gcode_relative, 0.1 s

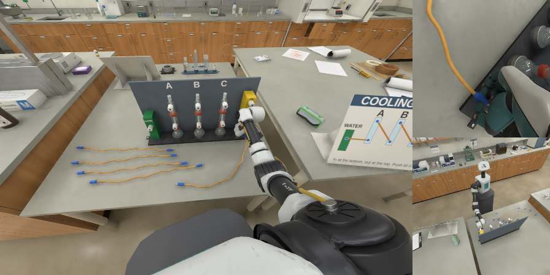R 532 -449 49, 18 -54 -82, 24 83 -50, 3, tips 17 32 107, 19 57 108, 7 45 63, -10 43 56, -22 42 51. Base. Head -19 49. Camera 76 -30 708, 61 -22 -77, -33 -94 1

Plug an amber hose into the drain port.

G91 G1 X2.1 Y-0.8 Z1.4 A0.0 B0.0 C0.0 S0.0
M100 (thumb) 0.8 1.6 -0.3
M100 (index) 0.4 -1.5 -1.9
